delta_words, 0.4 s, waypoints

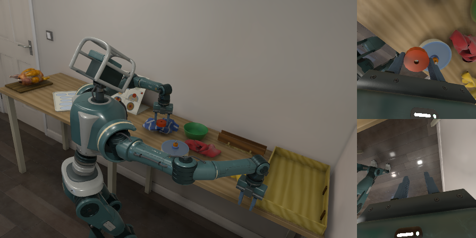R 385 791 818, -1 100 -1, 84 0 -55, 40. L -7 748 1373, -1 100 2, 100 1 1, 58. Base. Camera 941, 6 46 89, 99 -13 0

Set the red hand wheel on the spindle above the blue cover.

R right 0 L right 92 down 46 near 41 tipright 1 close 9 B500500500
